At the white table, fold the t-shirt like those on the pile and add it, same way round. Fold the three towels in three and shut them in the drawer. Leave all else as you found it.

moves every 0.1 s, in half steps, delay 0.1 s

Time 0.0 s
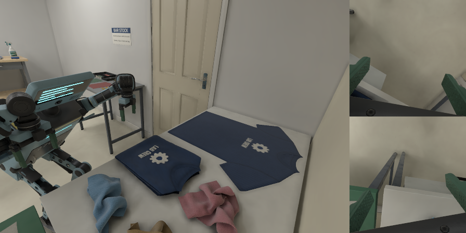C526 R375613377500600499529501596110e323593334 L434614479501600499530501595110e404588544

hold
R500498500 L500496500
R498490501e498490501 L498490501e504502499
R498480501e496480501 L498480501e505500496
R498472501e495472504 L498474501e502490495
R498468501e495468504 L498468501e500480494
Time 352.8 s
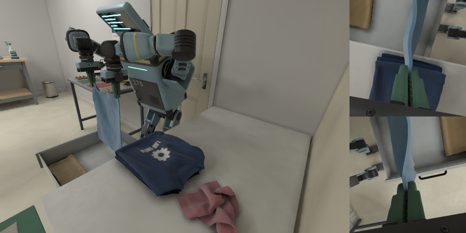C526 R387570479511599491436500423003e337508546 L432570440498600502564500576003e510509428

R492500491 L492498491
R482500484 L484498483
R474498475 L477498472
R468498467 L470498465
R466498461 L466498461500500503500
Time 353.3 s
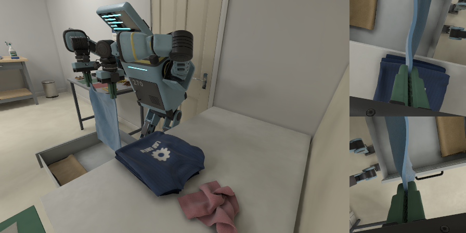C526 R383569474511599491436500423003e337509545 L429569436498600502564500577003e507510428

R463498458 L466498458
R463498458e505506482 L464498457e466502502
R462498459e506504483 L462498456
R460500458499502499500e505508482 L462500456
R462502456 L464502457
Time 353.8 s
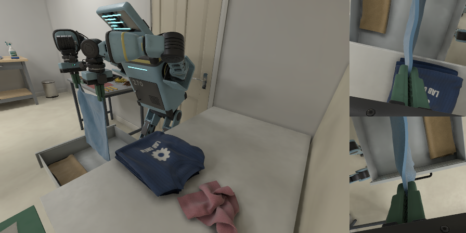C526 R373569463511599492436501423003e338511540 L419569424497600503565500576003e498512427

R463502455 L463500455
R464502457 L464502457
R464502457499500501500 L464502457
R466506458 L466506458
R470518465 L470520465
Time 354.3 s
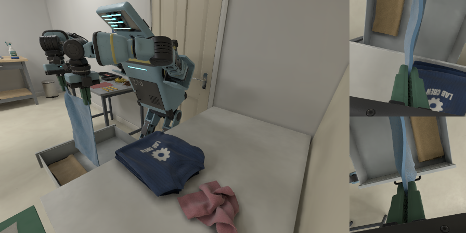C526 R363570451511599491435501424003e340515533 L409569413497600503565500576003e487515428

R479534475 L479534475
R497542497 L497542497
R515544516 L515542516
R525538529e487502518 L526540530
R529536536 L530536535500500500500e531500490
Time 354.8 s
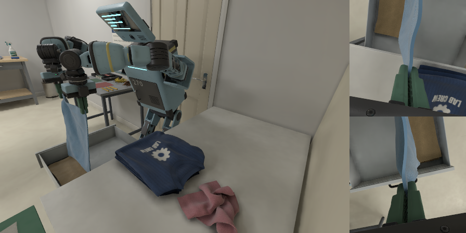C526 R362579450511599491435500424003e340520530 L407579411497600502565500576003e484521427

R532530536 L532532536e533492494
R532526536 L530526538e533494494
R533530538 L531528539
R533528538 L531526539
R531530539 L533530538
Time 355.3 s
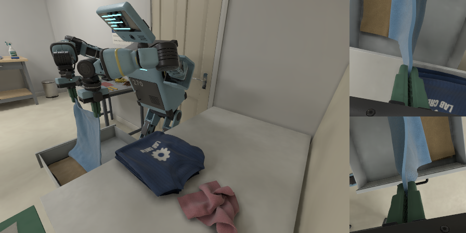C526 R370588460511599491435500424003e337520535 L416587421497600502565501576003e493520425

R530528538 L532530536
R532530536 L532530536
R532532536 L530530538
R530532535 L530532538
R529532536 L530532535e516500499
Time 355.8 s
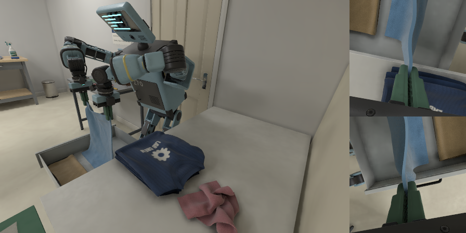C526 R379596470511599491435500424003e334521539 L424596431497600502565501576003e500522423

R526532533e500502500 L527532532
R525530529e501498499 L525530529
R521524522 L519524523
R516522517 L516522517
R508510509 L508510509
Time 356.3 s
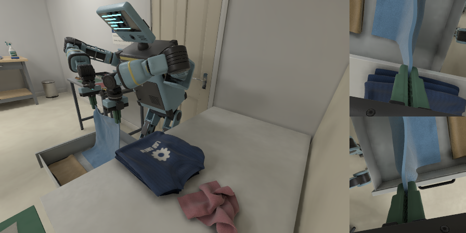C526 R385604477511599491436500424003e334522539 L431604439497600502565500576003e503522422

hold
hold
hold
hold
hold
